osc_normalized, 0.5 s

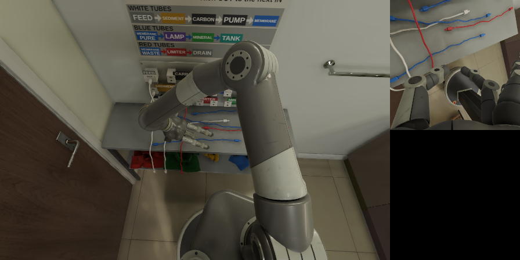R 401 383 968, 36 -33 -87, -9 -94 31, 26, tips 0 -26 176, 30 124 157, 0 24 178, -30 125 157. Base. Head 22 60. Camera 2 182 1780, 47 19 -86, 37 -93 0

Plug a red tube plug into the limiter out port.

[-0.211, -0.118, -0.129, 0.048, 0.171, -0.540, 0.66, 0.000, 0.000, 0.000, 0.000, 0.000, 0.000, 0.000, 0.000, 0.000, 0.000, 0.000, 0.000, 0.000, 0.000, 0.000, 0.000, 0.000]
